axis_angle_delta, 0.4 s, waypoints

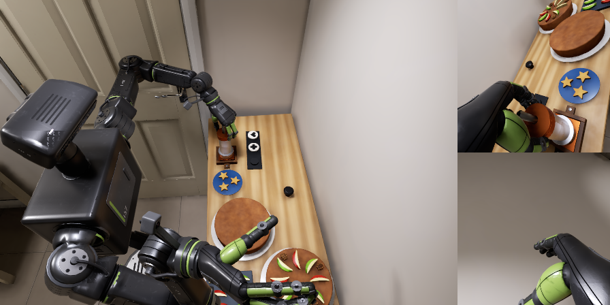R 487 -275 572, 94 30 17, 27 -94 21, 96, tips 15 -12 123, 21 106 124, 4 106 125, -13 107 122, -28 104 102. L 383 354 153, 1 1 -100, -74 67 0, 51, tips 15 -13 125, 24 -79 125, 6 -79 125, -10 -42 57, -22 -42 51. Base. Camera 416 -413 992, -2 62 -78, 100 -3 -5

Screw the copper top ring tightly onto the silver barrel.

right position: 0.0 0.0 0.0; rotation: 0.99 -0.04 -0.14 0.1
left position: -0.1 -0.1 -0.1; rotation: 0.00 0.02 -1.00 45.3; gripper: 3.6; thumb: 0.3 -4.0 -1.2; index: -0.2 2.3 -0.5; middle: -0.1 2.1 -0.7; ring: -0.1 -0.1 -0.1; little: 0.0 0.0 0.0
base: 0.0 0.0 0.0
